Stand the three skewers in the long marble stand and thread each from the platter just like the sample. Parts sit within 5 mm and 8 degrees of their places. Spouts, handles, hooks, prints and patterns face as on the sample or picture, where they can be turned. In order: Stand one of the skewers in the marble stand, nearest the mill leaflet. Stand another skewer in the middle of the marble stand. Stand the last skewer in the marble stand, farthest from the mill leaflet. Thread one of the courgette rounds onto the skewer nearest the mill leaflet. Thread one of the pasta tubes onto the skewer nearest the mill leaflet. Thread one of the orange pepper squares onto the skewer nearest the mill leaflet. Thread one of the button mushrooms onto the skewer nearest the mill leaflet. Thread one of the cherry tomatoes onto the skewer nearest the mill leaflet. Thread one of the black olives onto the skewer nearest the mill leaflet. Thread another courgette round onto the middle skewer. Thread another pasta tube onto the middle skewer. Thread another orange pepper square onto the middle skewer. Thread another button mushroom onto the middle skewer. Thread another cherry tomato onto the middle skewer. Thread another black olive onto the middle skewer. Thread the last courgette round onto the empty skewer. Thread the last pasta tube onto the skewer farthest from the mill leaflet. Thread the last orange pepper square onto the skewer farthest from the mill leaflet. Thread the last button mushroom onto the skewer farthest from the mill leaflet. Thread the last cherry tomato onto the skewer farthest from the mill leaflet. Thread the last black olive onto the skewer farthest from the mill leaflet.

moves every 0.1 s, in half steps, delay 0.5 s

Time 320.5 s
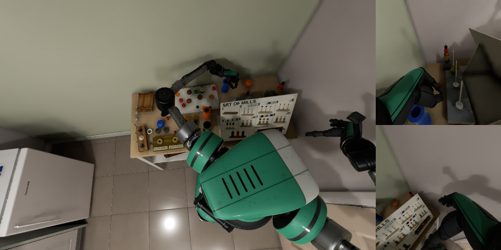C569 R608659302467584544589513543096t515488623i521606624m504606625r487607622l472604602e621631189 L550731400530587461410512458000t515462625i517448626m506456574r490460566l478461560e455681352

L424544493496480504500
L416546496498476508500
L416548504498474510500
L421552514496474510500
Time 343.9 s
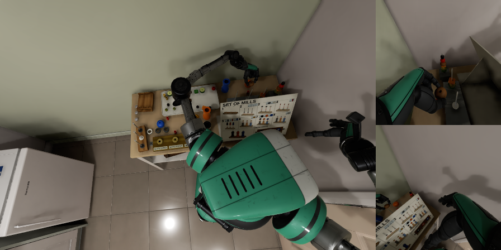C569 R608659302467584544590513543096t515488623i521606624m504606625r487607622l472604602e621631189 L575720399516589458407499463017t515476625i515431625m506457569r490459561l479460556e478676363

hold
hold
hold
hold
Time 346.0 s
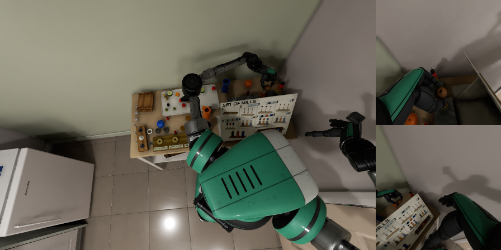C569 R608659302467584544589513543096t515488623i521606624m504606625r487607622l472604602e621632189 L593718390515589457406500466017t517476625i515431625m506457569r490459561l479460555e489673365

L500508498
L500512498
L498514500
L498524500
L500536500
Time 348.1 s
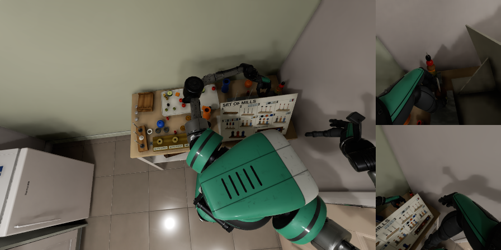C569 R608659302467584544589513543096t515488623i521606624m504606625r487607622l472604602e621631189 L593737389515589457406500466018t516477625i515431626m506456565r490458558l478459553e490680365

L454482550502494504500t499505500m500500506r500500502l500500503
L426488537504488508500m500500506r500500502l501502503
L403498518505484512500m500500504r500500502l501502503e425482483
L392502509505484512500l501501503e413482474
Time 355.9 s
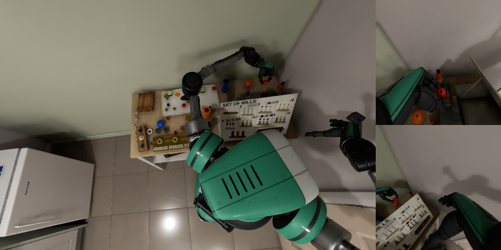C569 R608659302467584544589513543096t515488623i521606624m504606625r487607622l472604602e621632189 L591713395515589457406499466012t515474625i515436625m506456567r491459560l478460554e490669364

hold
L504502490t501492498i501507498r499499499
L509504480t501491498m500499498r499499498l500500499
L511504475t501490498i501509498l500499498
L511504479t501491498m500500497r500499498
L507508488m500500498r500499498
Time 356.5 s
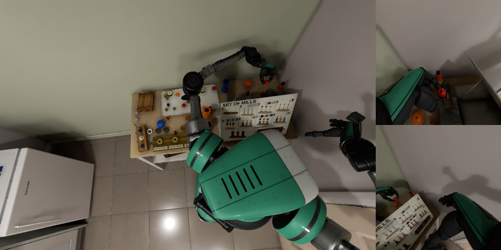C569 R608659302467584544589513543096t515488623i521606624m504606625r487607622l472604602e621632189 L591713395516589457406500465012t515474625i515436625m506456567r491459560l478460554e490669364

L502512496500502500500l501500499
L500512500
L500510500
L500510500
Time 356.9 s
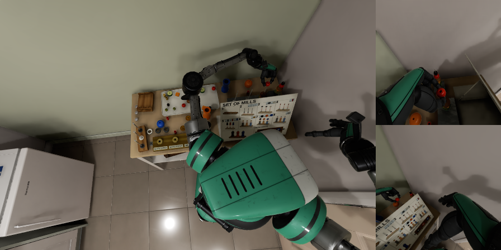C569 R608659302467584544589513543096t515488623i521606624m504606625r487607622l472604602e621632189 L593713392516589457406500465012t515473625i515437625m506455566r490458559l478459553e489669364

L500510500
hold
hold
hold
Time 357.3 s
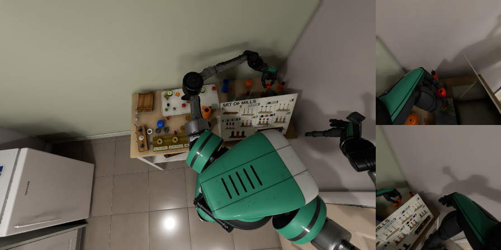C569 R608659302467584544589513543096t515488623i521606624m504606625r487607622l472604602e621632189 L594716390515589457406500466012t515473625i515437626m506456564r490457557l479459552e490670364

L500502498
hold
hold
Lt500491498m500499499r500499499l500500499
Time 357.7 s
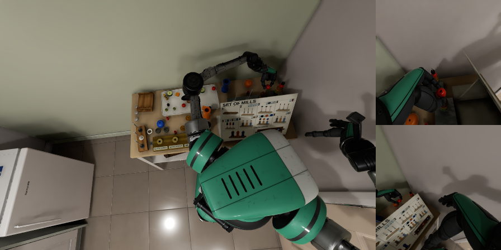C569 R608659302467584544589513543096t515488623i521606624m504606625r487607622l472604602e621632189 L594717390515589457406500466012t516473624i515437626m506455564r490457557l479459552e490671364

hold
hold
L500504500
hold
L500504500
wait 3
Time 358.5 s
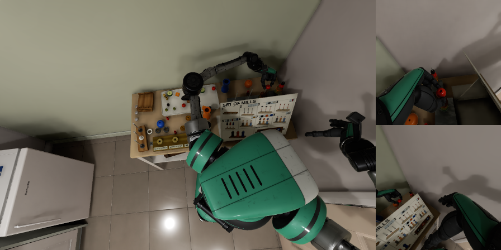C569 R608659302467584544589513543096t515488623i521606624m504606625r487607622l472604602e621632189 L594718390515589457406500466012t516473624i515437626m506455563r490457556l478459551e490671364

L500504500
L500508500
L500512500
L500516500e500498500
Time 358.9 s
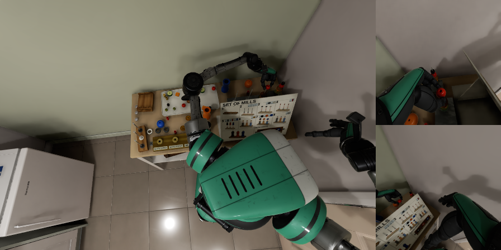C569 R608659302467584544589513543096t515488623i521606624m504606625r487607622l472604602e621632189 L594718390515589457406500466012t516473624i515437626m506455563r490457556l478459551e490671364

L500520500
L500524498
L500540498
L500552500
L500548500
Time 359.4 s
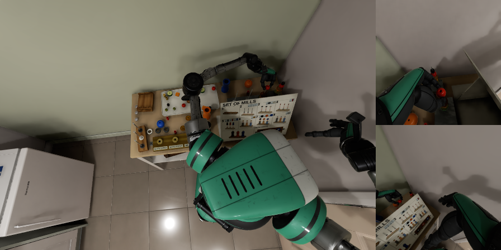C569 R608659302467584544589513543096t515488623i521606624m504606625r487607622l472604602e621632189 L594719390515589457406500466012t516473624i515437626m506455563r490457556l478459551e490672365

L498534500
L500518500
L500506500
hold
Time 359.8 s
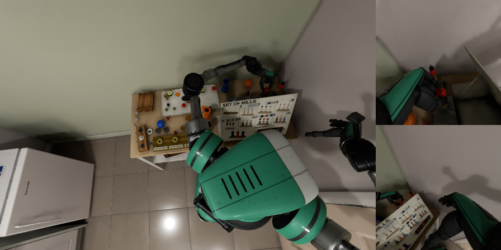C569 R608659302467584544589513543096t515488623i521606624m504606625r487607622l472604602e621632189 L594726390515589457406500466012t516473624i515437626m506455563r490457556l478459551e490674365

hold
L500500498t499494498i501507498
Lt500498500i501502500
Lt500501500i500499500
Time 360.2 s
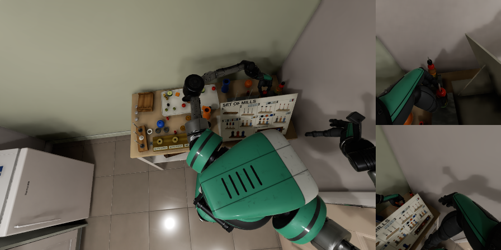C569 R608659302467584544589513543096t515488623i521606624m504606625r487607622l472604602e621632189 L594732390515589457406500466012t516473624i515437626m506455563r490457556l478459551e490676365

L498498502t500501500
L495492512t500502500i499498500
L487486527t500502500i499498500
L464486540500498500500t500505500i500493500m500500502r500501501l500501501e484496497
L436492545500494500500t500506500i500491500r500500503l501502503e462496494
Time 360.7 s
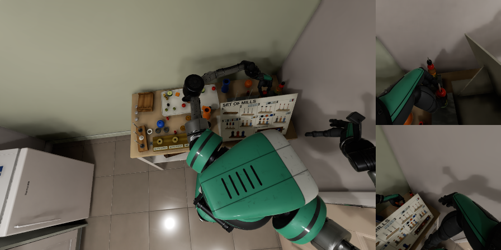C569 R608659302467584544589513543096t515488623i521606624m504606625r487607622l472604602e621632189 L594732389515589457406500466013t516474625i516436626m506455563r490457556l478459551e490676365

L411502534502488500500t500504500m500501504r500501504l501502505
L395514517502486500500m500500506r500503505
L386522505500484500500m500500506r500502505
L386522499498482500500m500500505r500501504l500499503
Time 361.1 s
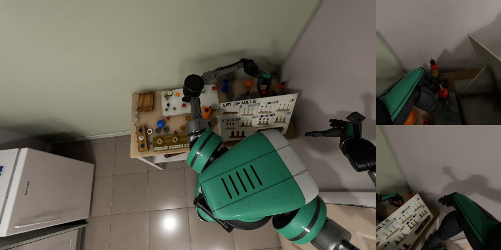C569 R608659302467584544589513543096t515488623i521606624m504606625r487607622l472604602e621632189 L592730393515589457406500466017t515476625i515434626m506455563r490457556l478459551e490676365

L389524491498480502500m500500502r500499503
L389526485496480502500m500500502r500500502l500500502
L391526481496480502500m500501501
L391526477496480502500r500501501l500500501
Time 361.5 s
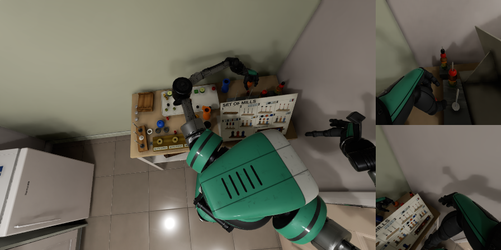C569 R608659302467584544589513543096t515488623i521606624m504606625r487607622l472604602e621631189 L572732399519589459409500458025t515481625i515425626m507455569r490459561l479461556e476677362

L391528473496480502500m500501501l500500501
L391530473498482502500e434536413
L393528473498484502500e442538411
L395528473498484500500e452534410
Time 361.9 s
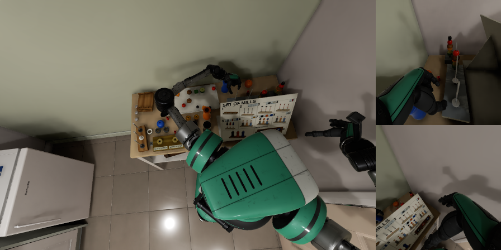C569 R608659302467584544589513543096t515488623i521606624m504606625r487607622l472604602e621631189 L545738396525589461418498443026t515481625i515425626m507455573r490459565l478461558e450683348

L393530475500486500500e460530408
L391530479502488500500
L395530483504490500500
L407532486504492500500
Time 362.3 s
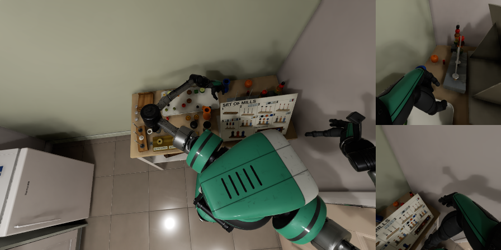C569 R608659302467584544589513543096t515488623i521606624m504606625r487607622l472604602e621632189 L522744391530588464427497432025t515481625i515425626m507456574r490460566l478461559e435690329

L438534491
L470530495500498500500
L490518500
L498506502
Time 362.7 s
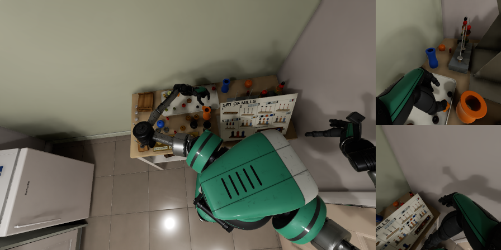C569 R608659302467584544589513543096t515488623i521606624m504606625r487607622l472604602e621632189 L502750386533589468433498426025t515481625i515425626m507457574r490460566l478461559e429695315

hold
hold
hold
hold
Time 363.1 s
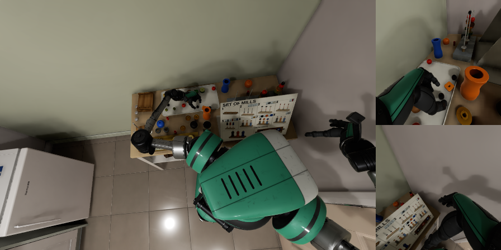C569 R608659302467584544589513543096t515488623i521606624m504606625r487607622l472604602e621632189 L491757384535589470436500423025t515481625i515425626m507457574r490460566l478461559e428697305

hold
L500516500t500494500i500507500
L502532500
L502532500i500508500
L500522500t500495500i501508500e502510500
L500512500t500496500i501508500
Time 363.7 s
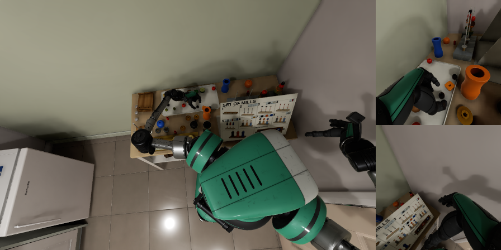C569 R608659302467584544589513543096t515488623i521606624m504606625r487607622l472604602e621632189 L491757384535589470436499423025t515481625i515425626m507457574r490460566l478461559e428697306

Lt500495500i501508500
Lt499495500i500508500
Lt499499499i500505499
Lt500495498i501507497m500500499r500500499l501500499
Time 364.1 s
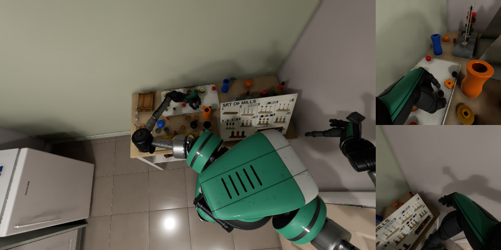C569 R608659302467584544589513543096t515488623i521606624m504606625r487607622l472604602e621632189 L491762384534589470436499423016t515476625i515432626m507457574r490460566l478461559e428698307

Lm500500497r500500497l501500498
Lt501492498i501506498l501500497
L500496498t501493499m500500497r500500497
L500486498m500500497l500500498
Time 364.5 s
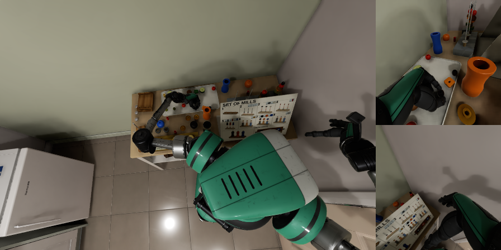C569 R608659302467584544589513543096t515488623i521606624m504606625r487607622l472604602e621631189 L491763384535589470436499423008t515472625i515440627m507456574r490460566l478461559e428699307

L504472500
L520454503498504502500m500500498r500499498l500499498
L542442508494510504500
L573446513492516506500
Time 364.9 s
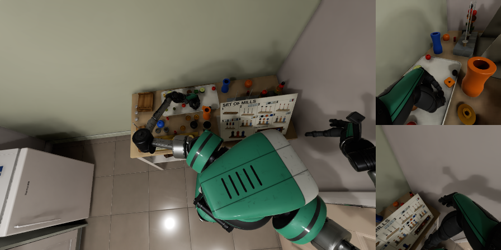C569 R608659302467584544589513543096t515488623i521606624m504606625r487607622l472604602e621631189 L491763384534589470436499423007t515472624i516442626m507456571r490460563l479461557e428699307

L593458518490518508500
L601464521492518506500
L601464523494518504500
L599464524496516500500
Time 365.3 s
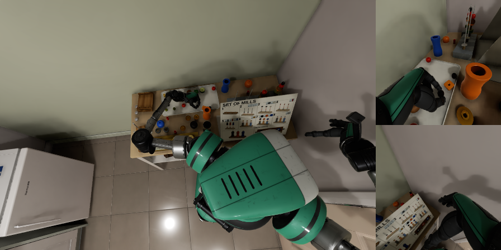C569 R608659302467584544589513543096t515488623i521606624m504606625r487607622l472604602e621631189 L492758384534589470435499424007t515471624i516442626m507456569r490460562l479460555e428697307

L597462524498512500500
L597462524500512498500
L597462524500512496500
L597462522502510496500
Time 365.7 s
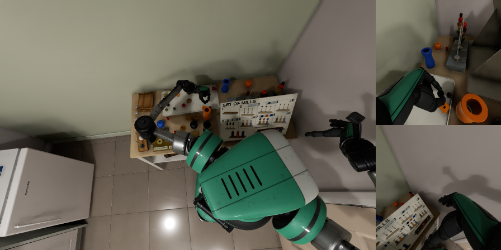C569 R608659302467584544590513543096t515488623i521606624m504606625r487607622l472604602e621631189 L513747389524588460425490434007t515471624i516442626m507456568r490459560l479459554e435690329

L597460520504510496500
L599458516504510494500e568468551
L599458512504510494500e568466543
L596456508504510494500
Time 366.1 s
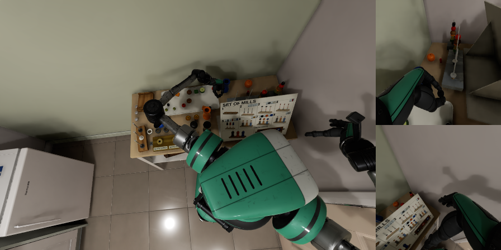C569 R608659302467584544590513543096t515488623i521606624m504606625r487607622l472604602e621631189 L531740393520588456420489442007t515471624i516442626m507456568r490459560l479459554e444685341

L596458502504512496500
L598454496506512496500
L596456488506512496500
L589456482504514496500e571480519
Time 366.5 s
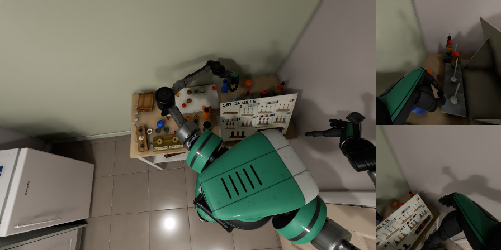C569 R608659302467584544590513543096t515488623i521606624m504606625r487607622l472604602e621631189 L552732397519587456415492448007t515471624i516442626m507456568r490459560l479459554e458679354

L581460478502514498500e569480513
L559470481502510498500e550484506
L536482488502506498500
L516490495
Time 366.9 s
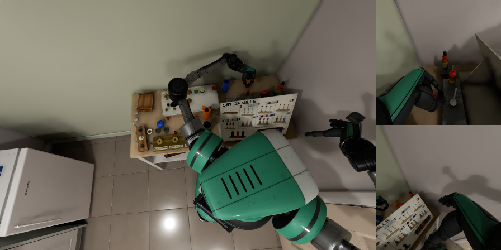C569 R608659302467584544590513543096t515488623i521606624m504606625r487607622l472604602e621632189 L575721398518588457410497457007t515471624i516442626m507456568r490459560l479459554e478673362

hold
hold
hold
hold
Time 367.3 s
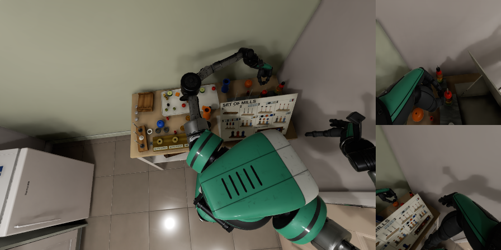C569 R608659302467584544589513543096t515488623i521606624m504606625r487607622l472604602e621631189 L590714394515589457406499465007t515471624i516442626m507456568r490459560l479459554e489670364

hold
hold
L504500492t502490498i501508498m500500499r499499499
L509502484m500500498r499499498l500500499
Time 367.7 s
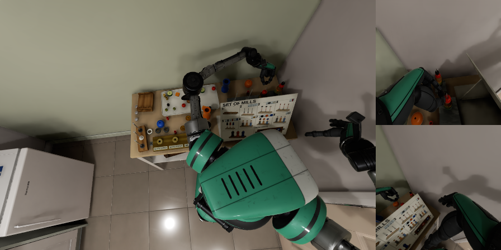C569 R608659302467584544589513543096t515488623i521606624m504606625r487607622l472604602e621631189 L592713394516589457406500466007t515471624i516442626m507456568r490459560l479459554e490670364

L511504481m500500497l500499498
L511506481t500491498i501509497r500499498
L507508488m500499498r500499498
L502512496
L500512500
L500512502
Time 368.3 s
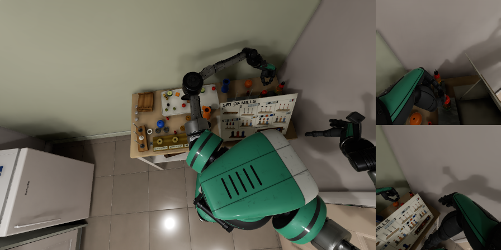C569 R608659302467584544589513543096t515488623i521606624m504606625r487607622l472604602e621631189 L593713392516589457406500466006t516470624i516441626m507456567r490459560l479459554e490670364

L500510500
L500510500
hold
hold
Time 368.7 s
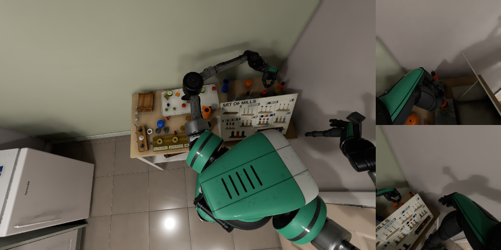C569 R608659302467584544589513543096t515488623i521606624m504606625r487607622l472604602e621631189 L594716390515589457406500466007t516470625i516442626m507455564r490458557l478458552e490670364

hold
L500502498
L500504498
hold
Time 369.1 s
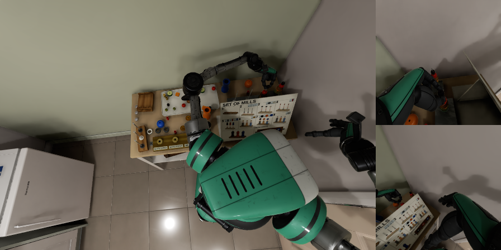C569 R608659302467584544589513543096t515488623i521606624m504606625r487607622l472604602e621631189 L594718390516589457406500466007t516470625i516442626m507455564r490458557l478458552e490671365

hold
hold
L500504500
L500510500
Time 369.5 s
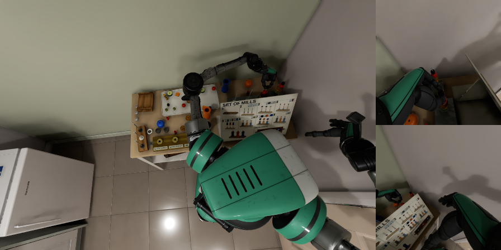C569 R608659302467584544589513543096t515488623i521606624m504606625r487607622l472604602e621631189 L594718390516589457406500466007t516470625i516442626m507455564r490458557l478458552e490671365

L500512500
L500514500
L498520500
L498526498
L500528498e500502500
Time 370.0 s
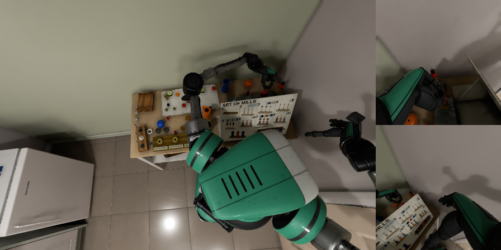C569 R608659302467584544589513543096t515488623i521606624m504606625r487607622l472604602e621631189 L594719390516589457406500466007t516470625i516442626m507455564r490458557l478458552e490672365

L500526500
L500516500
hold
hold
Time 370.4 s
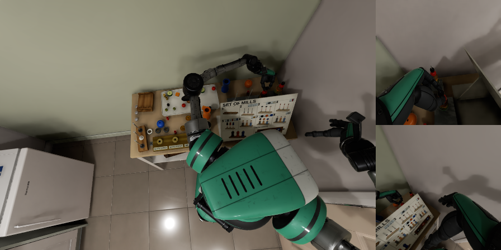C569 R608659302467584544589513543096t515488623i521606624m504606625r487607622l472604602e621631189 L594722390516589457406500466007t516470625i516442626m507455564r490458557l478458552e490673365

L500502500t500495499i501504499
L500500498t500499500i500501500
Lt500501500i500499500
Lt500502500i500499500
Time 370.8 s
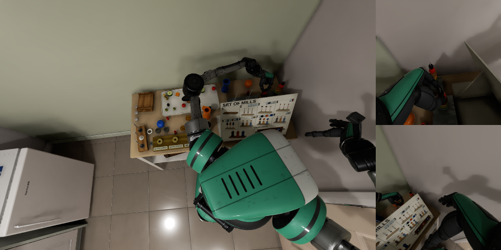C569 R608659302467584544589513543096t515488623i521606624m504606625r487607622l472604602e621632189 L594726390516589457406500466007t516470625i516442626m507455564r490458557l478458552e490674365

L500498500t500502500i500498500
L500496500t500503500i499497500
L500490500t500504499i499492499m500500502r500501502l500501502
L498482500t499502499i499494499m500503504r500501504
L498474500t500499500m500502505l501502504
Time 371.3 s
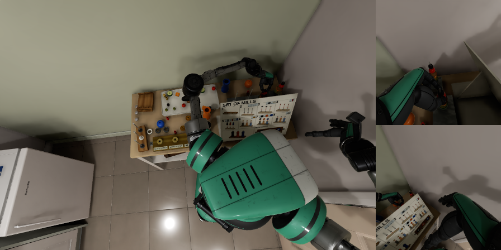C569 R608659302467584544589513543096t515488623i521606624m504606625r487607622l472604602e621632189 L594727389515589457406500466009t516472625i516441626m507455564r490458557l478458552e490674365

L498470498t499497500i500499500m500500503l500501503
L498472498m499500502r500500502
L498478500m499500502r500500502l500500502
L500488500r500500502
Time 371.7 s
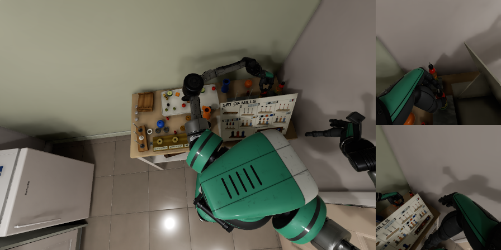C569 R608659302467584544589513543096t515488623i521606624m504606625r487607622l472604602e621632189 L594725389516589457406500466015t516476624i515436625m507455565r490458558l478459553e490674365

Lm500500502r500500502l501500502
Lm500500502r500500502
Lm500500502
Lt500498500i500502500m500499503r500501502l500500501
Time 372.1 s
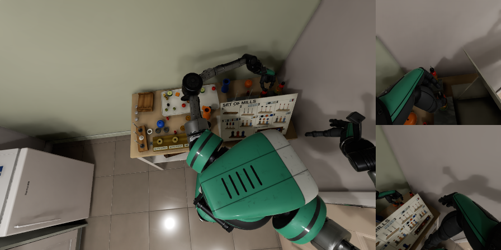C569 R608659302467584544589513543096t515488623i521606624m504606625r487607622l472604602e621632189 L593720389516589457406500466013t515473624i515433625m506457570r490459562l478460556e489672364

Lt500496500i500505500
Lt500496500
Lt500496500i500505500
Lt500497500i500505500
L500508500t500497500
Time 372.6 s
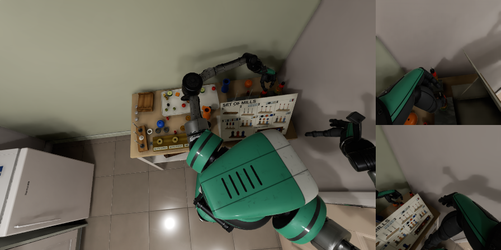C569 R608659302467584544589513543096t515488623i521606624m504606625r487607622l472604602e621632189 L594719389516589457406500466013t515473624i515433625m506457572r490459565l479460559e489671364

L500518500i500501500
L500522500t500495499i501506498m500500499r500500499
L500520502t500499500i500501500m499500500r500499500
L500512500t500498499i500503499m500500499r500500499
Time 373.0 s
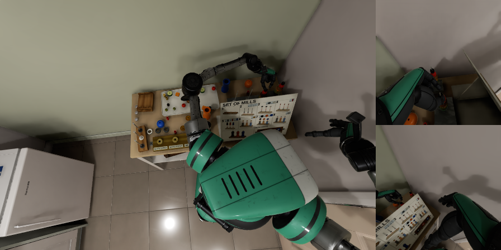C569 R608659302467584544589513543096t515488623i521606624m504606625r487607622l472604602e621632189 L594719389516589457406500466006t515468624i515439625m506456574r490460566l478461559e489671364

L498508500500500502500t500495499i501505499m500500498r500500498l501500498
Lm501500497r500500497
Lm500500497r500500497l501500497
L500506500t500496499i500503499
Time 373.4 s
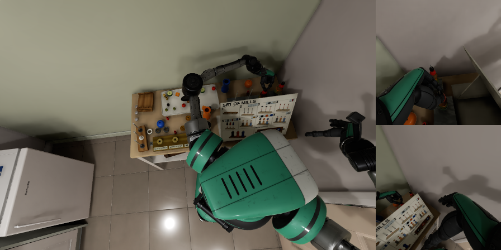C569 R608659302467584544589513543096t515488623i521606624m504606625r487607622l472604602e621632189 L594722390516589457406500466000t515465624i516444625m506456574r490460566l478461559e489673365

L500502498t500499500i500501500m500500501r500500501l500500501
L500500498t500501500i500499500m500500502
L498500498t500502500i500498500
Lt500502500i500498500
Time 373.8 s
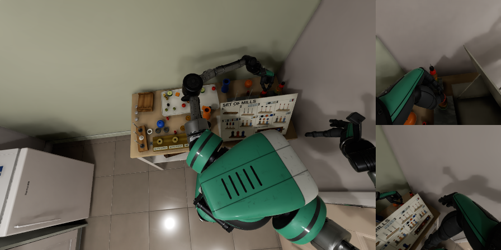C569 R608659302467584544589513543096t515488623i521606624m504606625r487607622l472604602e621632189 L593723390515589457406500465000t516464624i517445625m506456572r490460564l479460558e489673365

L500506500500504500500t500503500i500497500
L504512502500508500500t500506500i499492500
L506514502500510500500t499509500i498489500m500500501r500500501l500500501
L504512502500510500500t499507500
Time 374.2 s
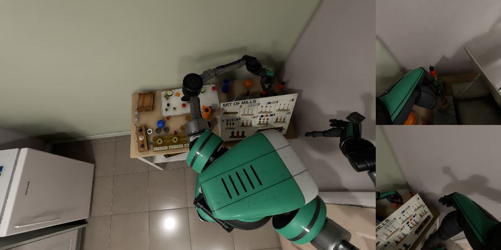C569 R608659302467584544589513543096t515488623i521606624m504606625r487607622l472604602e621632189 L594723389515589457406499466000t516465624i517444625m506456572r490460564l479461558e489673365

Lt499503500i499496500m500500501r500500501
L500502500r500500501
hold
hold
